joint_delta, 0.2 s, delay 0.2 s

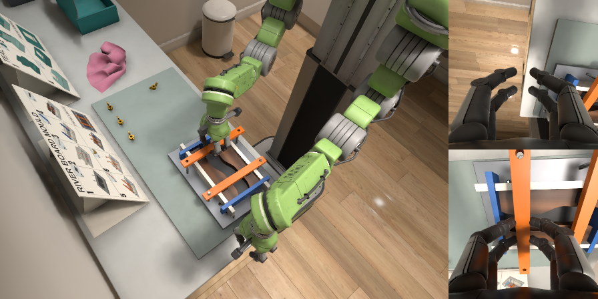R joints -23 -16 61 72 109 160 44, 438 -45 928, 0 0 -100, 3 100 0, 18, tips 19 -17 146, 18 16 146, -18 17 146, -18 -17 146. L joints 9 0 73 35 128 137 -145, 550 270 947, 0 0 -100, 8 -100 0, 20, tips 19 18 147, 18 -18 147, -18 -18 146, -18 17 146. Torso joints 742. Base. Camera 794 357 1789, -37 -37 -85, -78 62 7

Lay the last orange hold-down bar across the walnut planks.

R500499486500544451544485t500521490i500469483m500471485r500532483 L500500499501501499501499t500500499i500500500m500500500r500500500 B500500500
